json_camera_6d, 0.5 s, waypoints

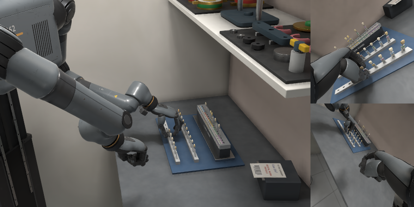R -70 194 1078, 4 90 44, 78 -30 54, 0, tips 36 77 95, 30 110 121, 6 41 65, -13 37 59. L 59 117 1459, 12 89 45, -97 19 -13, 23, tips 24 -30 124, 25 -64 124, 6 -76 125, -15 -76 121. Base. Camera 804, -4 -90 -44
{"right": {"position": [-0.070, 0.194, 1.078], "rotation": [-0.621, -0.319, 0.716, 0.782, -0.303, 0.544], "gripper": 0.000, "thumb": [0.036, 0.077, 0.095], "index": [0.030, 0.110, 0.121], "middle": [0.006, 0.041, 0.065], "ring": [-0.013, 0.037, 0.059]}, "left": {"position": [0.059, 0.117, 1.459], "rotation": [0.198, 0.419, -0.886, -0.973, 0.190, -0.127], "gripper": 0.023, "thumb": [0.024, -0.030, 0.124], "index": [0.025, -0.064, 0.124], "middle": [0.006, -0.076, 0.125], "ring": [-0.015, -0.076, 0.121]}, "base": [0.000, 0.000, 0.000]}

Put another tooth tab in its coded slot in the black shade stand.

{"right": {"position": [-0.070, 0.194, 1.078], "rotation": [-0.621, -0.319, 0.716, 0.782, -0.303, 0.544], "gripper": 0.000, "thumb": [0.036, 0.077, 0.095], "index": [0.029, 0.110, 0.121], "middle": [0.006, 0.040, 0.065], "ring": [-0.013, 0.037, 0.059]}, "left": {"position": [0.058, 0.116, 1.459], "rotation": [0.198, 0.419, -0.886, -0.974, 0.190, -0.128], "gripper": 0.000, "thumb": [0.024, -0.045, 0.122], "index": [0.023, -0.048, 0.121], "middle": [0.006, -0.075, 0.125], "ring": [-0.016, -0.076, 0.121]}, "base": [0.000, 0.000, 0.000]}
